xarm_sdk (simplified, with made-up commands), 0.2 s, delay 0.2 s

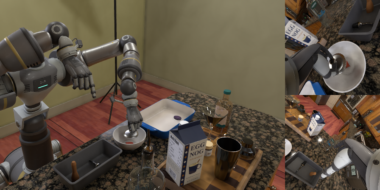R 600 -73 362, 0 0 -100, 100 0 0, 61, tips 13 -11 103, 13 89 104, 5 36 63, -9 34 55, -18 33 51. L 608 165 77, 0 1 -100, -85 53 0, 8, tips 14 -24 90, 15 -52 92, 5 -37 53, -9 -35 47, -18 -35 43. Camera 1203 -535 718, -55 71 -44, 78 62 3
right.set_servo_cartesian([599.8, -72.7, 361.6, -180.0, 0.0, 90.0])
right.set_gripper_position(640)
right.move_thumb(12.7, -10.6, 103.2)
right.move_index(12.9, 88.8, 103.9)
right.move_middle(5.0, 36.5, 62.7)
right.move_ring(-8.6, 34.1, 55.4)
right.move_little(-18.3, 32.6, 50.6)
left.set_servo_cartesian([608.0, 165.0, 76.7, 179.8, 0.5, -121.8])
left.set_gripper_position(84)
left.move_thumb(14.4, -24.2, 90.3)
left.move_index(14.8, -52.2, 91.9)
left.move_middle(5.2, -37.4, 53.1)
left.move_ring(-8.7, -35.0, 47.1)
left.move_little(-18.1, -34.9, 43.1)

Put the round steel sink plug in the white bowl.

right.set_servo_cartesian([600.3, -72.3, 361.4, -180.0, 0.0, 90.0])
right.set_gripper_position(641)
right.move_thumb(12.5, -10.3, 103.3)
right.move_index(12.8, 88.9, 104.2)
right.move_middle(4.8, 36.4, 63.0)
right.move_ring(-8.6, 34.2, 55.3)
right.move_little(-18.1, 32.5, 50.8)
left.set_servo_cartesian([607.6, 155.1, 32.2, 180.2, 0.2, -122.2])
left.set_gripper_position(0)
left.move_thumb(14.6, -27.3, 88.6)
left.move_index(15.8, -46.7, 88.9)
left.move_middle(5.2, -37.5, 53.1)
left.move_ring(-8.3, -34.7, 47.1)
left.move_little(-17.8, -34.9, 43.2)
